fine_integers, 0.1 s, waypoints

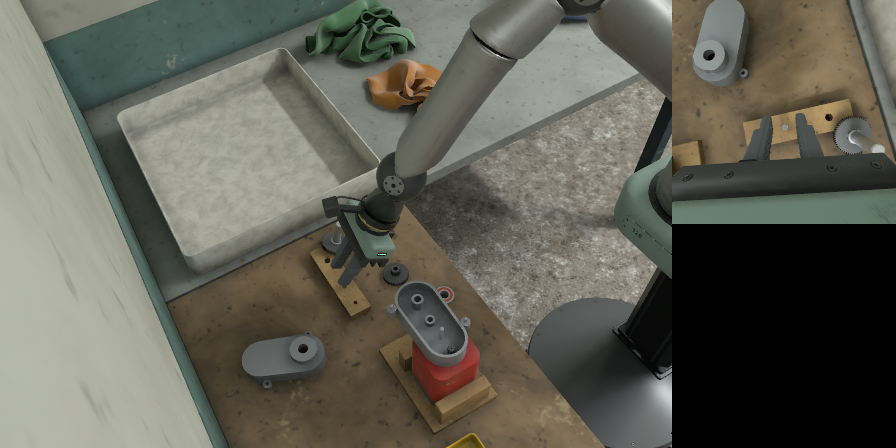R 600 -232 69, 50 -7 -86, -14 -99 0, 26. Camera 832 335 987, -23 -57 -79, -87 48 -9
60005,-23196,6861,29854,-2127,8125,2638

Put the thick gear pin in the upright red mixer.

59980,-23224,5257,29911,-1936,8208,2638
